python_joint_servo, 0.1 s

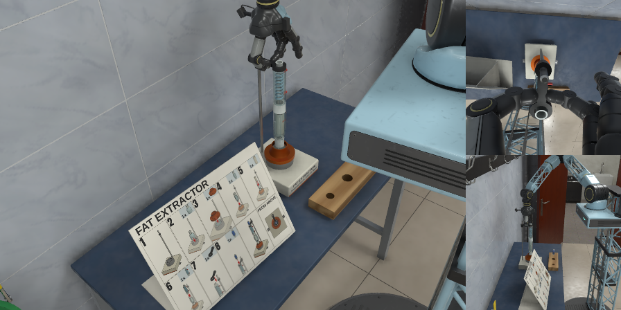R joints 67 58 56 120 105 -50 -44, 564 -223 400, -1 -4 -100, -14 -99 4, 11, tips 0 -20 157, 30 96 176, 0 14 160, -30 95 176. Torso joints 835. Camera -6 755 1033, 46 -61 -65, -83 -55 -7
arm.servo_j([1.174, 1.017, 0.986, 2.102, 1.835, -0.864, -0.768])
arm.gripper.move(0.011)
arm.move_thumb(0.000, -0.020, 0.157)
arm.move_index(0.030, 0.096, 0.176)
arm.move_middle(0.000, 0.014, 0.160)
arm.move_ring(-0.030, 0.095, 0.176)
torso.move(0.835)

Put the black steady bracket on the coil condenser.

arm.servo_j([1.173, 1.022, 0.984, 2.103, 1.826, -0.864, -0.762])
arm.gripper.move(0.000)
arm.move_thumb(0.000, -0.015, 0.155)
arm.move_middle(0.000, 0.005, 0.156)
